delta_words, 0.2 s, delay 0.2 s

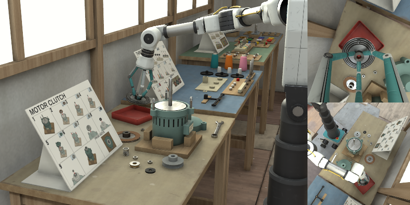R -69 576 1978, -20 97 12, 88 23 -41, 27, tips 0 -19 198, 18 11 199, -17 11 199. Base. Camera 696, 0 29 96, 100 -1 0

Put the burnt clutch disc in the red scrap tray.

R left 13 down 72 away 27 tipaway 1 cw 6 tipleft 2 close 15t500515496i479488492m522488491 B500500500
